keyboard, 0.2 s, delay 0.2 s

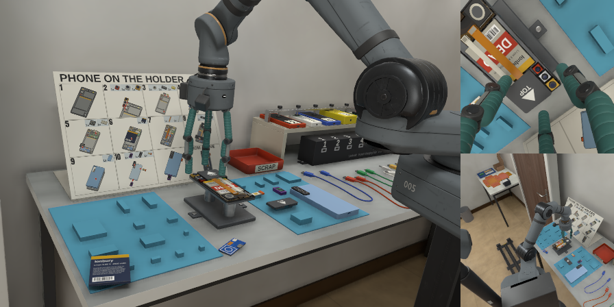R -28 303 855, 0 100 -1, -83 0 -56, 70. Base. Camera 390, 3 30 95, 100 -10 0

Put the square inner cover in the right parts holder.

> f6
